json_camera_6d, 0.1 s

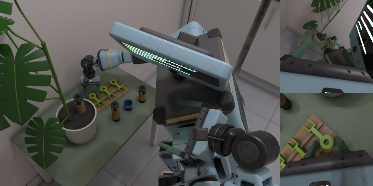R -286 13 1533, 4 90 43, -99 10 -13, 60. L 86 79 649, -67 -15 72, 42 -88 21, 110. Base. Camera 1226, 2 -64 -77
{"right": {"position": [-0.286, 0.013, 1.533], "rotation": [0.158, 0.416, -0.896, -0.987, 0.103, -0.126], "gripper": 0.060}, "left": {"position": [0.086, 0.079, 0.649], "rotation": [-0.610, -0.442, -0.658, 0.419, -0.884, 0.205], "gripper": 0.110}, "base": [0.000, 0.000, 0.000]}

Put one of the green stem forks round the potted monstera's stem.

{"right": {"position": [-0.285, 0.013, 1.533], "rotation": [0.158, 0.416, -0.896, -0.987, 0.103, -0.126], "gripper": 0.040}, "left": {"position": [0.086, 0.079, 0.649], "rotation": [-0.610, -0.441, -0.658, 0.419, -0.885, 0.205], "gripper": 0.110}, "base": [0.000, 0.000, 0.000]}
